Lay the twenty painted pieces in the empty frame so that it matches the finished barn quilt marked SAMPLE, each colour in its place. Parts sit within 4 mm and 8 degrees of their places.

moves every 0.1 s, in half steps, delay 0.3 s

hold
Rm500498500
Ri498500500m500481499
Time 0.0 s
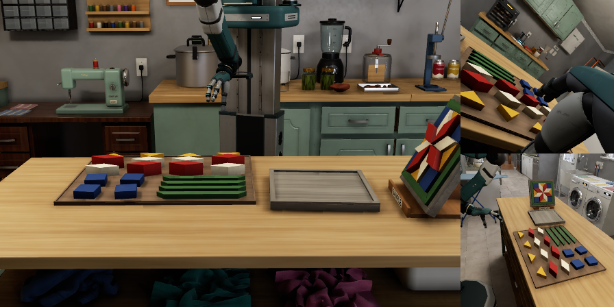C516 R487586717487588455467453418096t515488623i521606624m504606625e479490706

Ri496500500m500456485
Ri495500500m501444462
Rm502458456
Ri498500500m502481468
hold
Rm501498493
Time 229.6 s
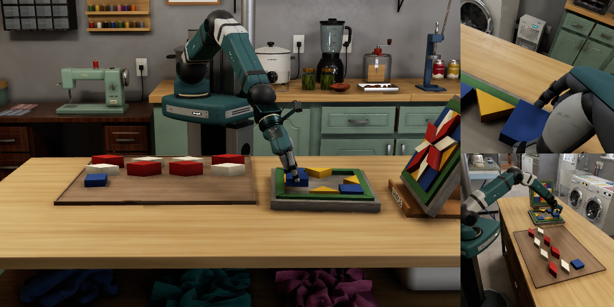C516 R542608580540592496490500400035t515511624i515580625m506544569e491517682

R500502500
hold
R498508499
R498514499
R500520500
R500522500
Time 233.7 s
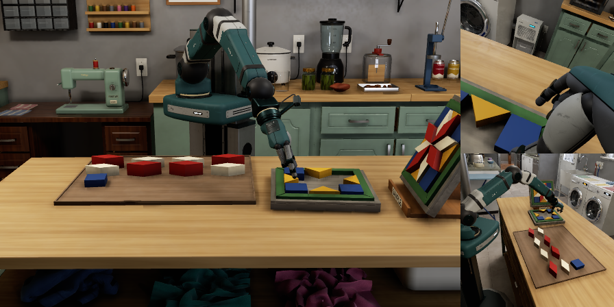C516 R538604581540592495486501401045t515505624i515588625m506543574e491515688

R498500499 B450503450
B460502460
B474501474
R499502497 B490501488
R501502498 B502501490
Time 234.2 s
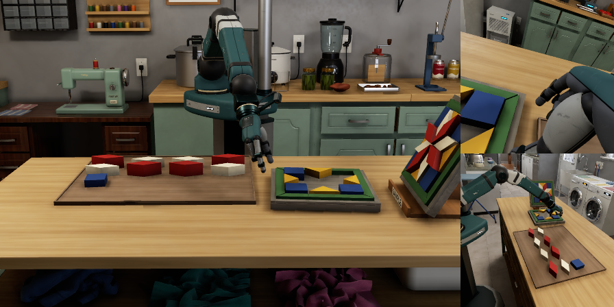C516 R520603592538592487466500406045t515505624i515588625m506543574e495515706

B511501480
R496500501 B517500464
B522500449
B526499439
R500500500 B529499432
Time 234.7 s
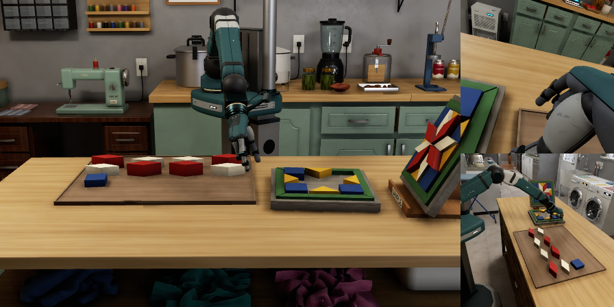C516 R511603593537592484461500408045t515505624i515588625m506543574e492515706

B530499429
B530499429
R499498502 B528499431
B525499438
B521499448
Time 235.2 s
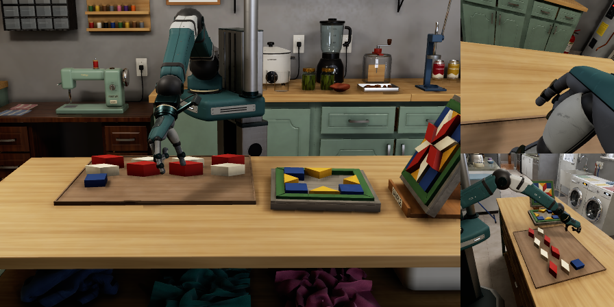C516 R446604588532592476439500421045t515505624i515588625m506543574e454515703

R502498501 B516500462
R503500499 B509500478
R504498499 B504500494
R504498499 B502500508
B504500521
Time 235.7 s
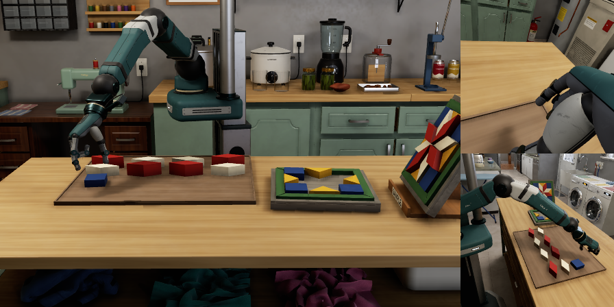C516 R400604596527592470425500434045t515505624i515588625m506543574e432515707

B507500531
R500500500 B510501540
R502500501 B512501549
B514501557
R502500501 B516501563
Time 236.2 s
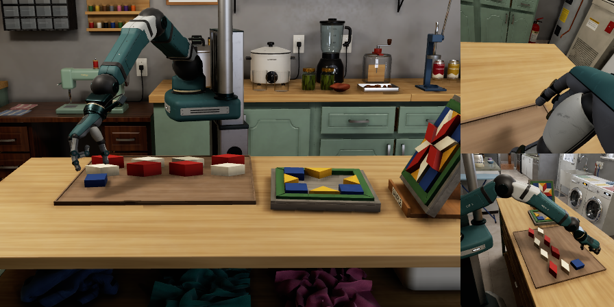C516 R409603591529592472429500429045t515505624i515588625m506543574e435515703

B518501569
R500500500500500500500 B519501573
B519502576
R502500501 B519502578
B519502578
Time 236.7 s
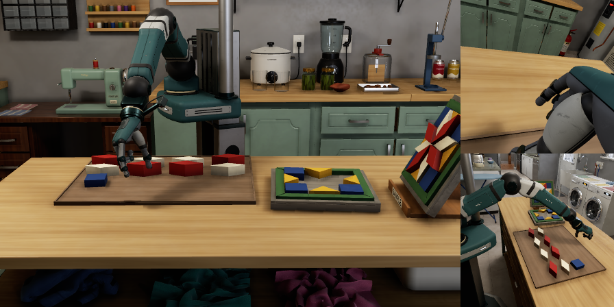C516 R447603579535591479448500415045t515505624i515588625m506543574e446515693

B519502576
B519502573
B518502568
B516501563
R500498500 B514501556
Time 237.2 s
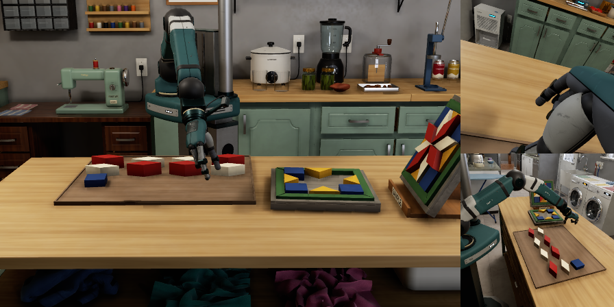C516 R491604577539592489473501404045t515505624i515588625m506543574e459515687

B511501549
R498500499 B509501540
B507501530
B505501519
R498500499 B502501509
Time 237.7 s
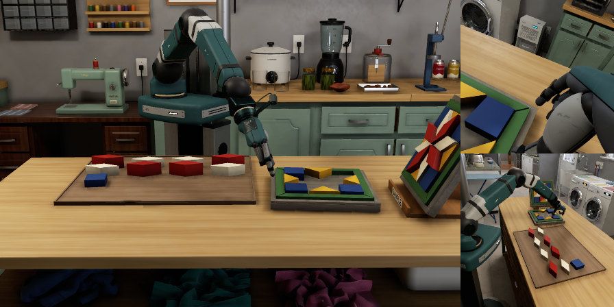C516 R528603584540592498495501400045t515505624i515588625m506543574e472515684

R497498501
R497498501
hold
hold
R495492502 B500500500
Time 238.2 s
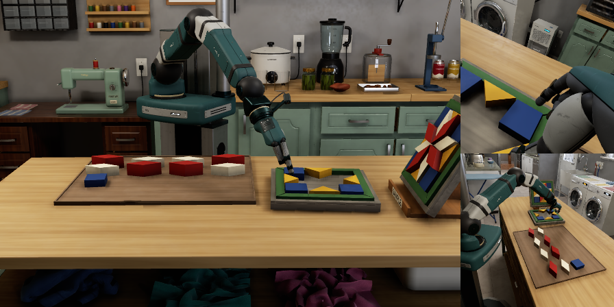C516 R537603587540592501501500400045t515505624i515588625m506543574e475515684

R483484505499500502500
R456480510497498508500
R427480514496496511500
R399486521495494515500
R379494524493494519500
